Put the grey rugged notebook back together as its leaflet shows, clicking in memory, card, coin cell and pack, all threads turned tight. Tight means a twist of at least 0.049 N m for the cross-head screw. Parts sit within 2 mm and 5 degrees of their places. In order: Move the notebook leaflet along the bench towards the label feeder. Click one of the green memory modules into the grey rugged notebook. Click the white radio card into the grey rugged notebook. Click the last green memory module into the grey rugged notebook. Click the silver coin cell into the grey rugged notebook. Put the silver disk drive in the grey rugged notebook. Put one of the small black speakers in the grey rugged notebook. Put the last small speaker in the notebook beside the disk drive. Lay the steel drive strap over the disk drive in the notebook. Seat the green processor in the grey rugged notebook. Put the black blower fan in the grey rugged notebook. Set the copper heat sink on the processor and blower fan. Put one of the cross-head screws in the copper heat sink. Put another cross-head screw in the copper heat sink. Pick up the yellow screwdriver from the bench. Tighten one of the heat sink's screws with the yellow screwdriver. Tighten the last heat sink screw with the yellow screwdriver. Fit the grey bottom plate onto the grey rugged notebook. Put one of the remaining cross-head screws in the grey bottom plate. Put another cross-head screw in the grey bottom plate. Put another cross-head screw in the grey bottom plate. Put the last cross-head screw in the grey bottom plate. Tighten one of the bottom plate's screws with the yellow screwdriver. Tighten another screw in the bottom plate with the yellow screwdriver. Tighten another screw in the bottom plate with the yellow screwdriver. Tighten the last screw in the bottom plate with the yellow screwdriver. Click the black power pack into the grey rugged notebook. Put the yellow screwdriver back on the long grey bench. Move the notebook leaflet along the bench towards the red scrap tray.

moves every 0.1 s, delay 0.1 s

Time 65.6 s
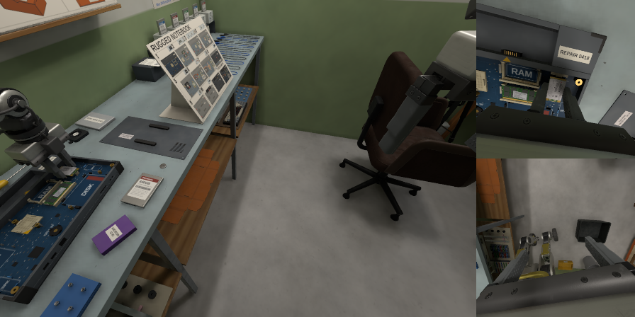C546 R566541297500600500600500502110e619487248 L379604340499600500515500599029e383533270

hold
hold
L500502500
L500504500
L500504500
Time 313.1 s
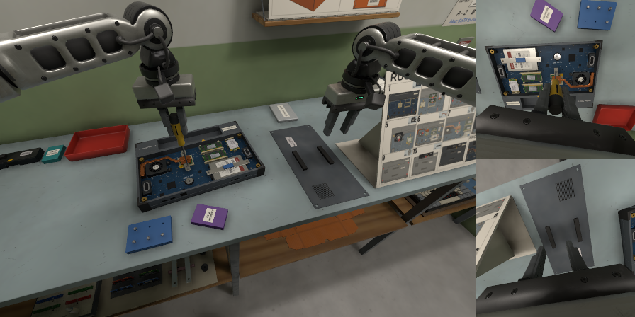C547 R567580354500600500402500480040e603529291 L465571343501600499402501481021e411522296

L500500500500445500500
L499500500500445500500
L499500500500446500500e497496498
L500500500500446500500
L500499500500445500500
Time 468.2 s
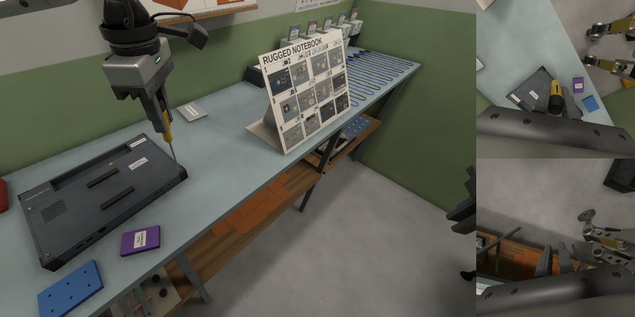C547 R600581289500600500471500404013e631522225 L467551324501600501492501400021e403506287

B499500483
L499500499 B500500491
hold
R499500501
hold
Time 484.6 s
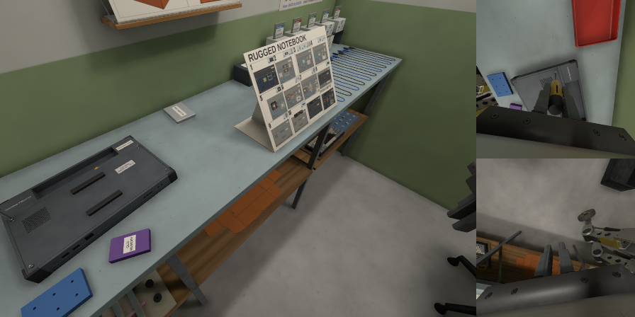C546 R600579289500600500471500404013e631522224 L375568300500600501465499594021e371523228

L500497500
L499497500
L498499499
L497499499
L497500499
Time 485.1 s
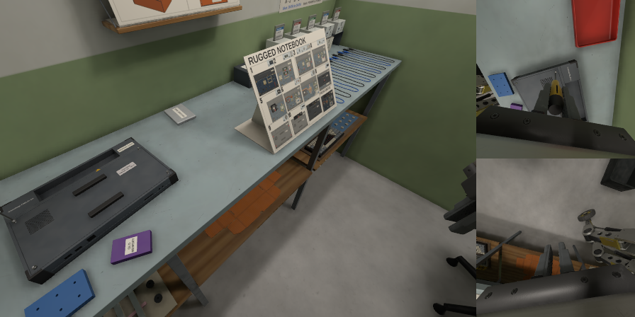C547 R600582289500600500471500404013e631522224 L375570300500600500465500594021e371523228

L498502500
L499503500
L500504500
L500504499
hold
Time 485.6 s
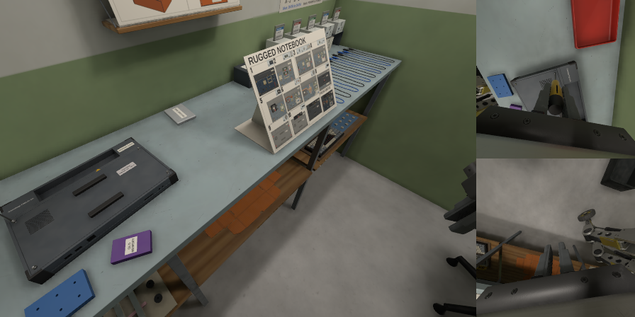C547 R600581289500600500471500404013e631522224 L374570300500600500465500594021e371523228

L500504500
hold
hold
L500500500
L500497500
L501497500
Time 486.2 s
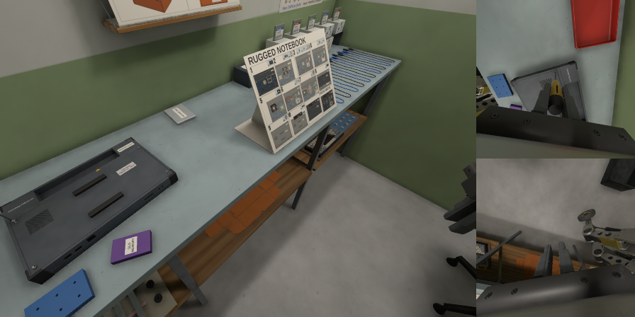C547 R600581289500600500471500404013e631522224 L374570300500600500465500594021e371522228

L502498500
L502501500
L501504500
L500505500
L499504500
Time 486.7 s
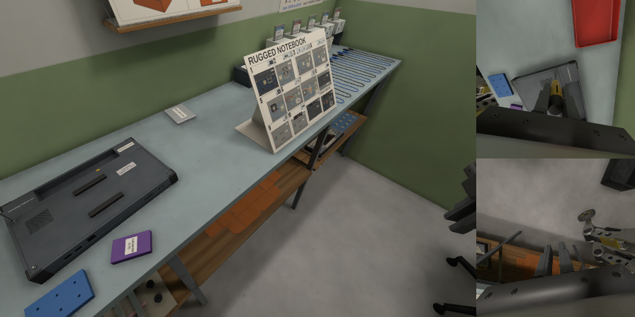C547 R600581289500600500471500404013e631522224 L374570300500600500466500594021e371523228

hold
hold
hold
L500499500
L500496500500502500500
L500496500500510500500
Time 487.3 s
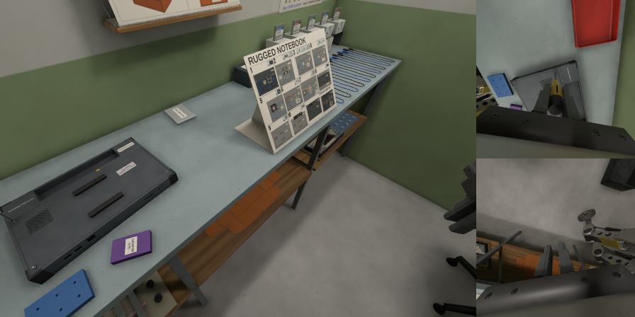C547 R600581289500600500471500404013e631522224 L374570300500600500466500594021e371522228

L500498500500518500500
L499500501500522500500
L499500501500521500500
L500502501500513500500
L500503500
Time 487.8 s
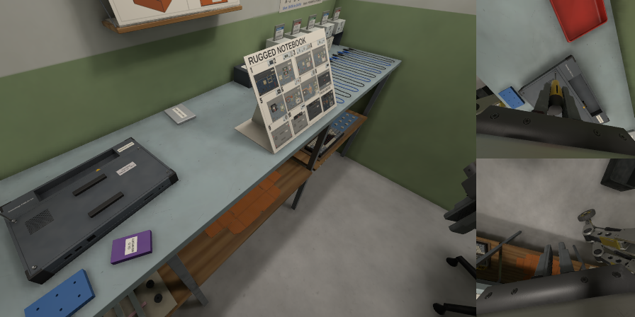C547 R600581289500600500471500404013e631522224 L374570300500600500495500600021e371523228

L500504500
L500504500
hold
hold
hold
L500501501500523501500
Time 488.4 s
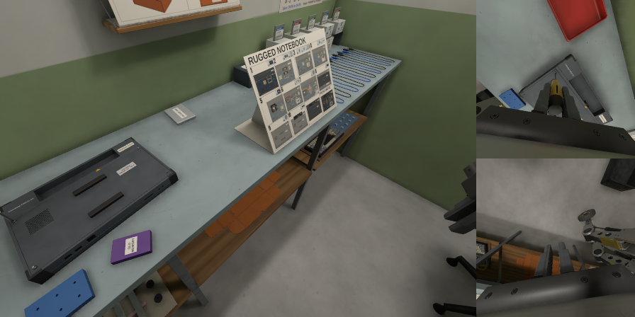C547 R600581289500600500471500404013e631522224 L374571300501600500499500600021e371523228

L501501501500546501500
L501501501500555500500
L501501501500556500500
L502501501499556500500
L502501501499555500500
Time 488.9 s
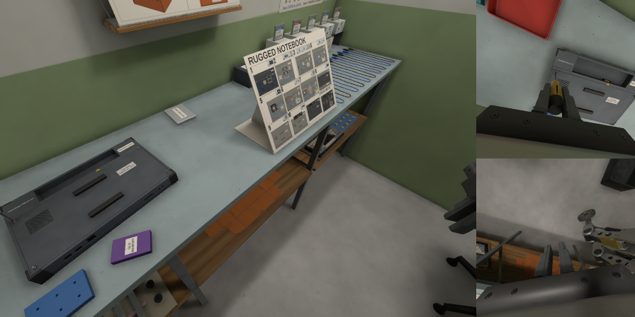C547 R600581289500600500471500404013e631522224 L374571301500600500567500574021e371523229

L502501500500555500500
L502501500500556500500
L502501500499556500500
L501501500499555500500
L501501499500555499500
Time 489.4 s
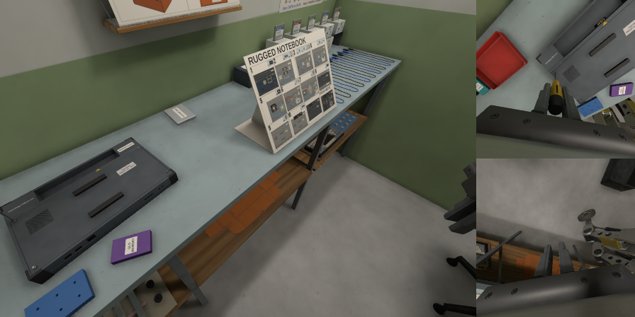C546 R600581289500600500471500404013e631522224 L375571301499600500600501491021e371523229

L501501498500555499500
L501501498500556500500
L501501498499556500500
L500501498499555500500
L500501498499555500500
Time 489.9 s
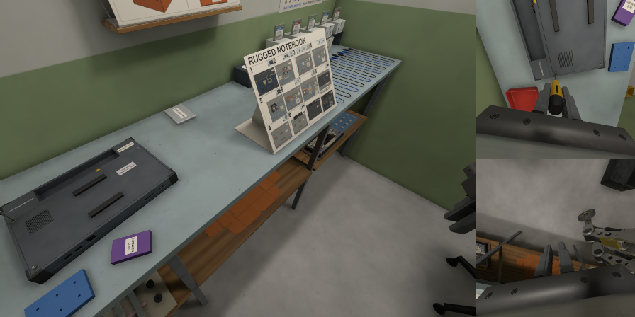C547 R600581289500600500471500404013e631522224 L376571300500600501534501406021e371522228

L500501498499555500500e499502499
L499501498499556500500
L499501498499556500500
L498501498500555500500
L498501498500555500500
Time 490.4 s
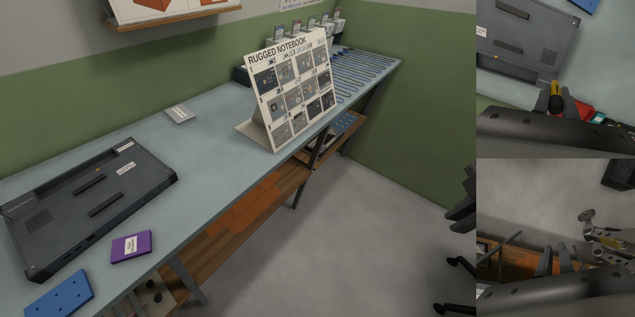C547 R600581289500600500471500404013e631522224 L376571300500600500437500423021e371522228

L498501499499552500500
L499498500499533500500
L500496500499508500500
L501495500500479500500
L501498500500457501500
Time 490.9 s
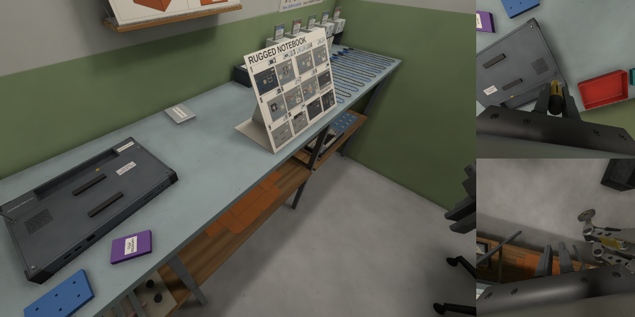C547 R600581289500600500471500404013e631522224 L375570299501600500402501481021e372521227

L501500501500447500500
L502500502500446500500
L501499502500446500500
L501500501500446500500
L500500501500445500500
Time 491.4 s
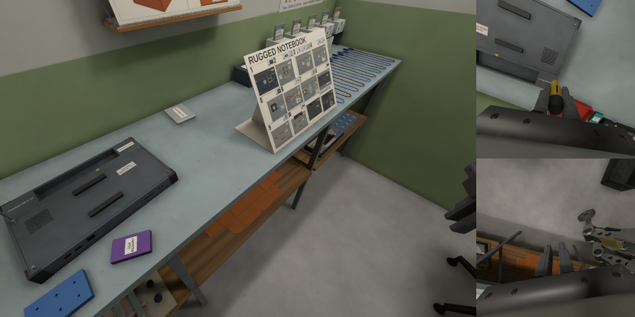C547 R600581289500600500471500404013e631522224 L376570300500600500456500410021e371522228

L500500502500445500500
L500499502500445500500
L500500502500445500500
L499500501501445500500
L498500501501446500500
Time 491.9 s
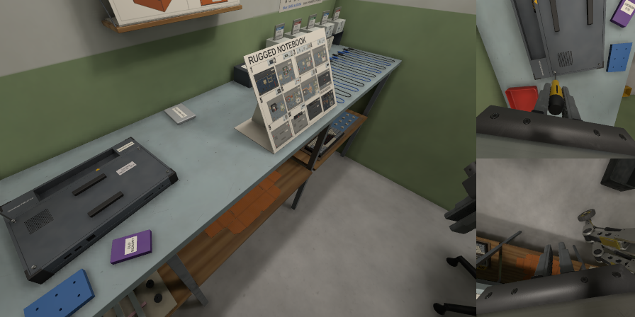C547 R600581289500600500471500404013e631522224 L376569300500600500544500410021e371522229

L498499501500446500500
L499500501499445500500
L499500500500445500500
L498500500500445500500
L498500499500445500500
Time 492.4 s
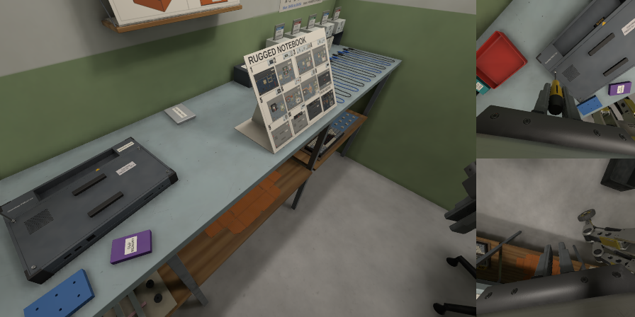C547 R600581289500600500471500404013e631522224 L375570301500600500600500491021e371522229

L499500499500446500500
L499500499500446500500
L499500499500445500500
L499500499499445500500
L499499498499445500500
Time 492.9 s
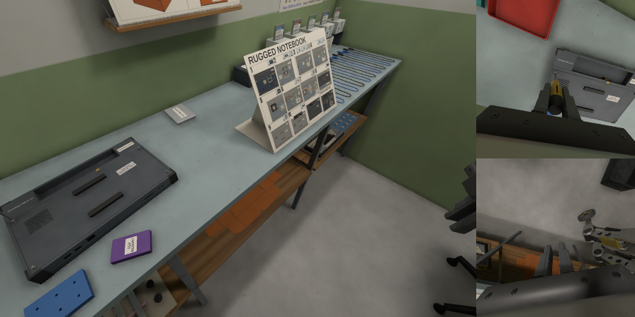C547 R600581289500600500471500404013e631522224 L375570301500600500561500580021e371521229

L500499498500445500500
L501500498500449500500
L501500499500468500500
L500501500
L500503500500498500500
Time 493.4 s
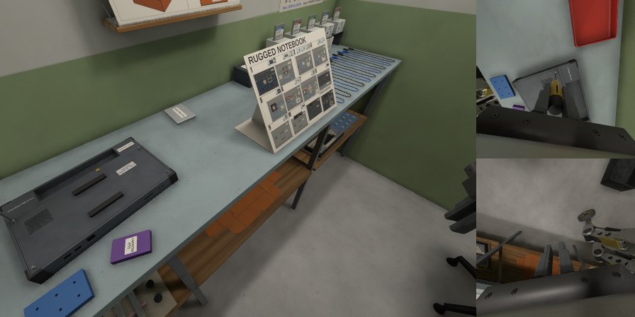C547 R600581289500600500471500404013e631522224 L375570300500600500467500594021e371521228

L500505500
L500504500
Le499504501
hold
hold
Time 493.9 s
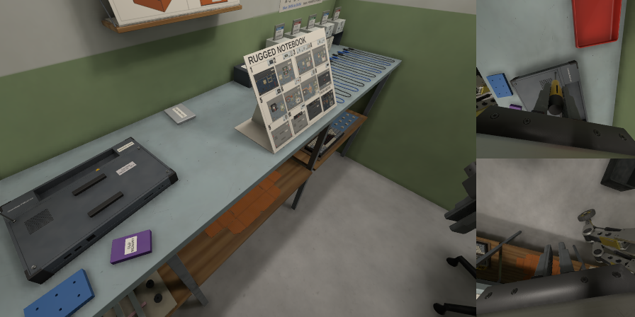C546 R600581289500600500471500404013e631522224 L374571300500600500465500594021e371521228

hold
L500501500500523500500
L500501501500545500500
L500502502500554500500
L500501502499555500500
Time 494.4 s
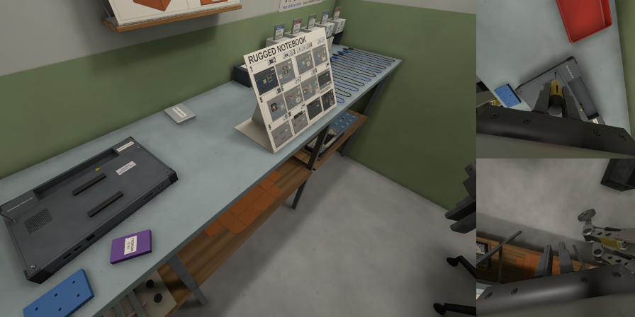C547 R600581289500600500471500404013e631522224 L374570300500600500497500600021e371521228

L500502502500555500500
L501502501500555499500
L501502501500555500500
L502501501500555500500
L502501501500554500500
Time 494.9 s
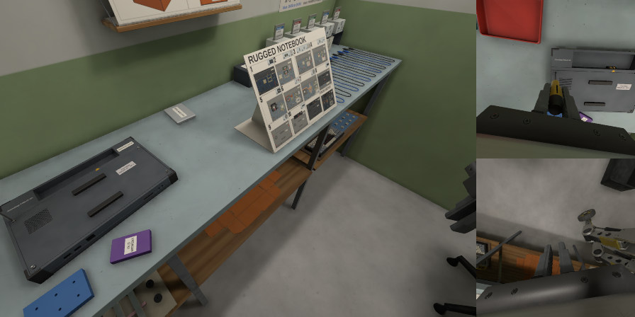C547 R600581289500600500471500404013e631522224 L375570301500600500584500555021e371522229

L502501500499555500500
L502501500499555500500
L502501499500555499500
L501501499500555499500
L501501499499554500500
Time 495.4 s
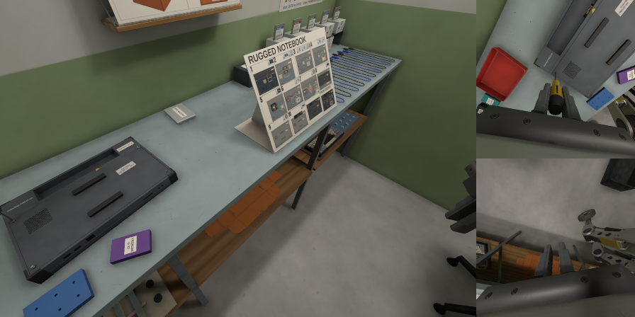C547 R600581289500600500471500404013e631522224 L376570301500600500591501458021e371521229

L501501499499554500500
L501501498500555500500
L500501497500555500500
L500501498500555500500
L499501498499555500500
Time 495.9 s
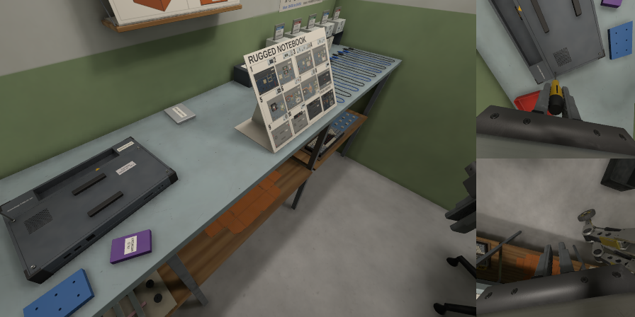C546 R600581289500600500471500404013e631522224 L376571300500600501512501401021e371520228

L499501498499555500500
L499501498499554500500e499502499
L499501499499554500500
L499501499499555500500
L498501499500551500500
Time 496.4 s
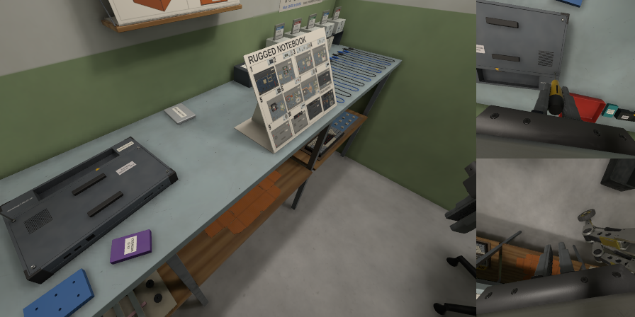C547 R600581289500600500471500404013e631522224 L376571299500600501429500430021e371520227

L499498499500532500500
L500496500499508500500
L501495500499480500500
L501498500500457500500
L501500501500447500500
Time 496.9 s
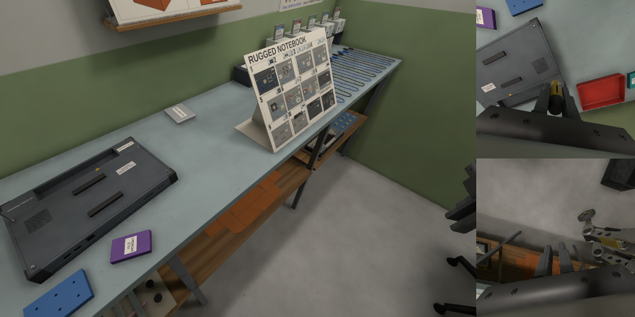C547 R600581289500600500471500404013e631522224 L376570299500600500403500476021e372520228

L501500502500446500500
L501500502500446500500
L501500501500445500500
L501499501500445500500
L500499502500445500500
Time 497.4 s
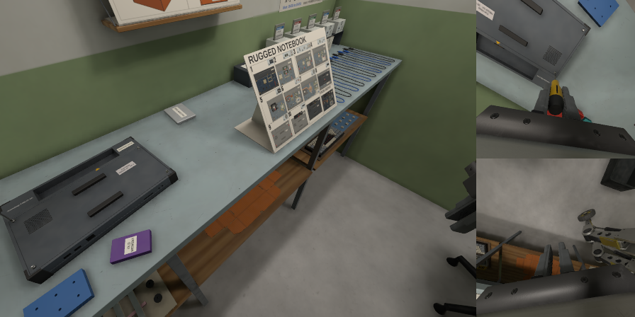C547 R600581289500600500471500404013e631522224 L376570300500600500475500403021e371521228

L499500502500445501500
L499500502500446501500
L499500501500446500500
L499500501500445500500
L499500501500445500500
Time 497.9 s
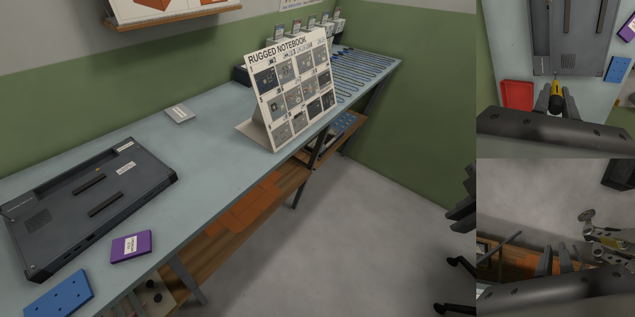C547 R600581289500600500471500404013e631522224 L376569301500600500569500427021e371521229

L499500501500445500500
L499500500500445500500
L498500500500446500500
L498500500500446500500e499502499
L498499499500445500500
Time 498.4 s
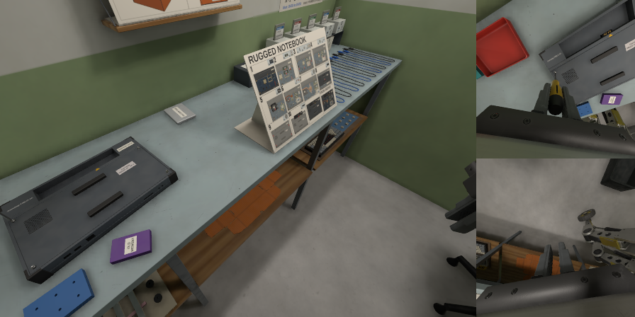C547 R600581289500600500471500404013e631522224 L375569301500600500598500521021e371521229

L499499499500445501500
L499500498500445500500
L499500498500445500500
L499500498500445500500
L500500498500446500500
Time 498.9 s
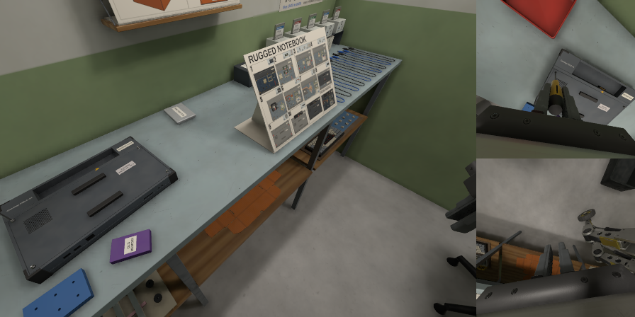C547 R600580289500600500471500404013e631522224 L374569300500600500543500590021e371521228

L501500498500449500500
L500500499500468500500
L500500500500488500500
L500503500
L500505500
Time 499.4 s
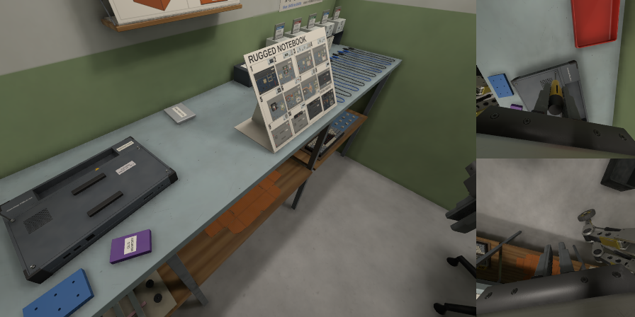C547 R600580289500600500471500404013e631522224 L374569300500600500466500594021e372520228

L500504500
hold
hold
L500501501500523500500
L501501502500545500500
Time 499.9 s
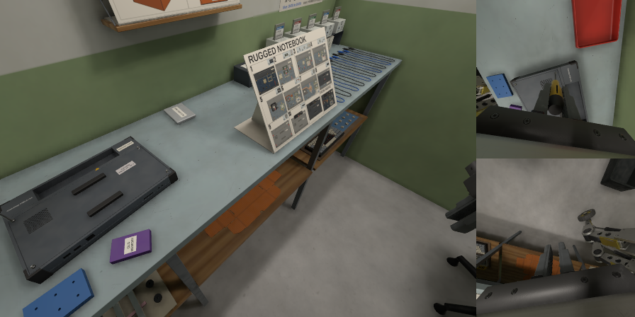C547 R600580289500600500471500404013e631522224 L374570300500600500469500595021e372520228

L501501502500554500500
L501501502500555499500
L501501501500555499500
L502501501500554499500
L502501500500554499500
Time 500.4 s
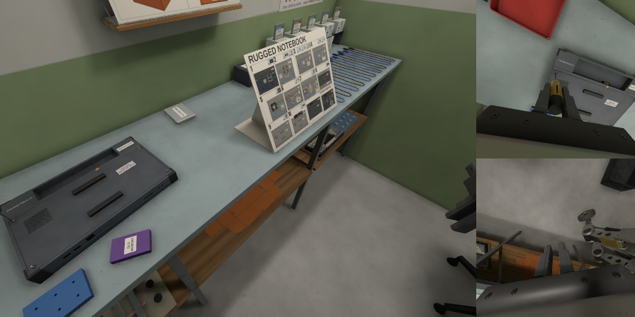C547 R600580289500600500471500404013e631522224 L374570301499600500555500583021e371520229

L502501500499555499500
L502501500499555500500
L502501499499555500500
L501501499499555499500
L501501499499555499500
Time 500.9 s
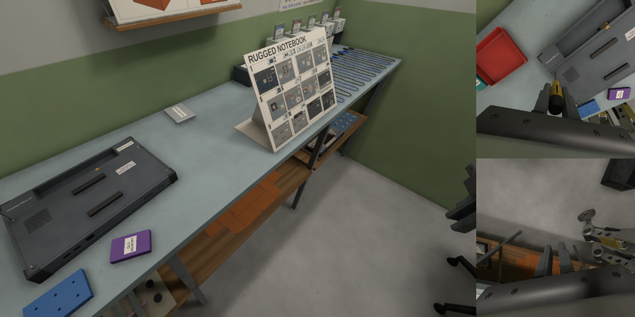C547 R600580289500600500471500404013e631522224 L375570301499600501599501487021e371520229

L501501498499555500500
L501501498499554500500
L500501498499554500500
L500501498499555500500
L500501498499555500500
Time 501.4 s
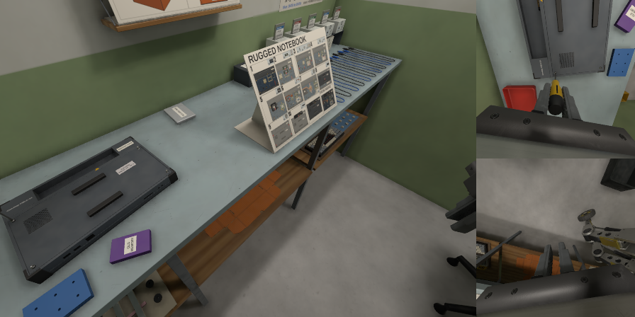C547 R600580289500600500471500404013e631522224 L376570300500600501541501409021e371520228

L499501499499555500500
L499501499500555500500
L499501499500555501500
L499501499500555501500
L499501499500554501500e499503500
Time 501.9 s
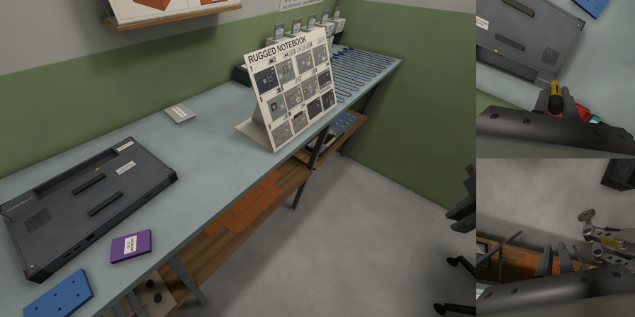C546 R600580289500600500471500404013e631522224 L376570300500600500444500417021e372519228

L499501499500554500500
L499501500500551500500
L499498500500533500500
L500496500500509500500
L500495501500479500500
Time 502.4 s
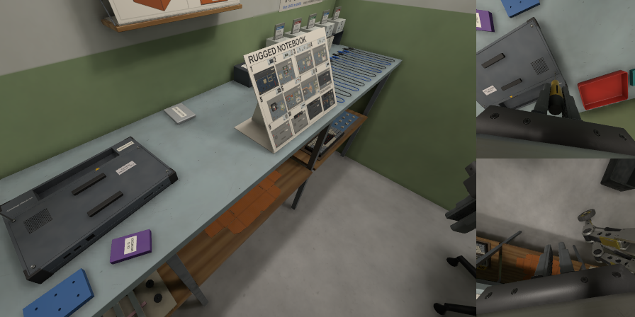C547 R600580289500600500471500404013e631522224 L375570299500600500402500481021e372520227

L501497501500456500500
L501500501500447500500
L501500501500446500500
L501500501500446500500
L500500501500445500500
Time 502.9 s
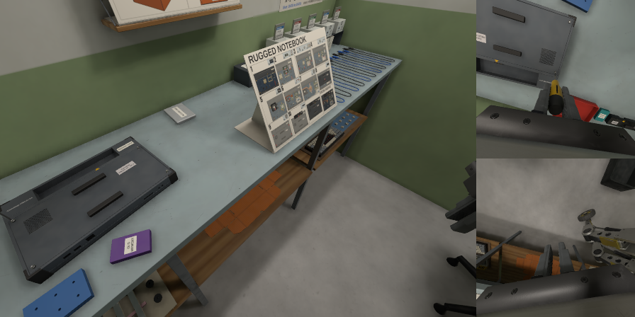C547 R600580289500600500471500404013e631522224 L376569300500600500447500415021e372520228

L500500501500445500500
L500499501500445500500
L500499501500446500500
L500500502500446500500
L499500501500445500500
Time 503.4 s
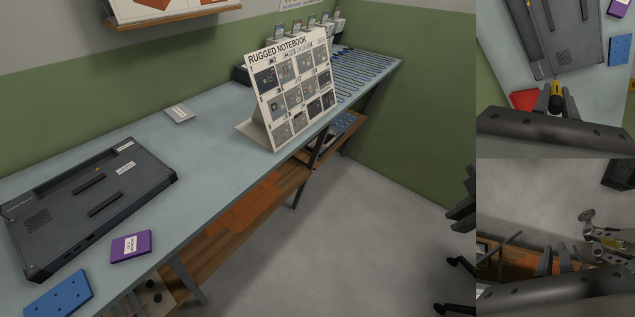C547 R600580289500600500471500404013e631522224 L376569300500600500544500410021e372520228

L499500501500445500500
L499500501500445500500
L499500500500445500500
L499500500500445501500
L499500500500446501500
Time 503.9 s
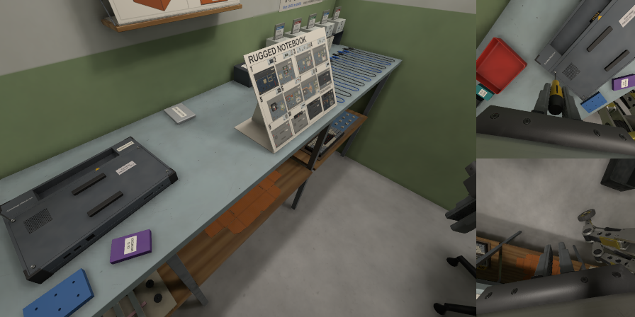C547 R600580289500600500471500404013e631522224 L375569301500600500598500481021e372520229

L499500500500446500500
L499499499500445500500
L499499499500445500500
L499500499500445500500
L499500499500445500500e499502499
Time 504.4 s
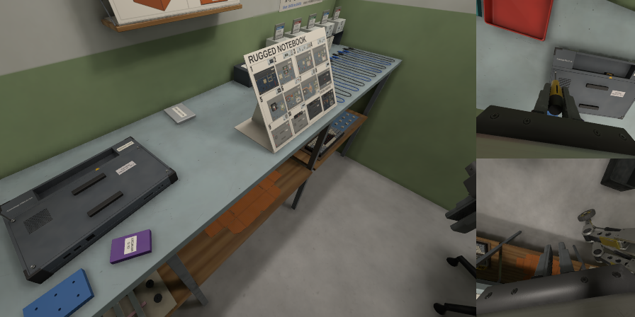C547 R600580289500600500471500404013e631522224 L375569300500600500568500573021e372520229

L500500499500445500500
L501500499500446500500
L501500499500449500500
L500500499500468500500
L500500500500488500500
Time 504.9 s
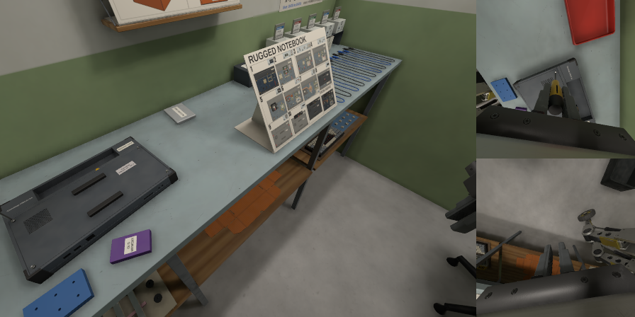C547 R600580289500600500471500404013e631522224 L375569300500600500469500595021e372520228

L500503500
L500506500
hold
hold
hold
L500501500499523499500
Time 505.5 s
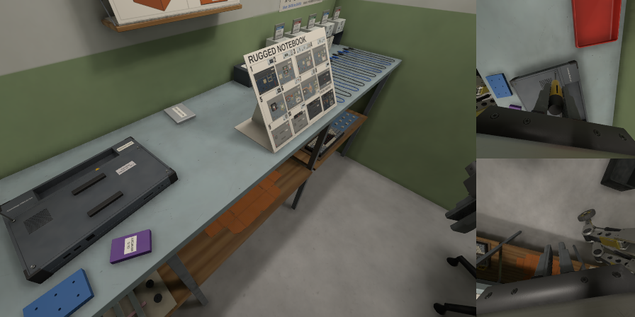C547 R600580289500600500471500404013e631522224 L375570300499600500465499594021e372520228

L500501501499545499500
L500501501500554500500
L501501501500555500500
L501501501500555500500
L501501501499554500500
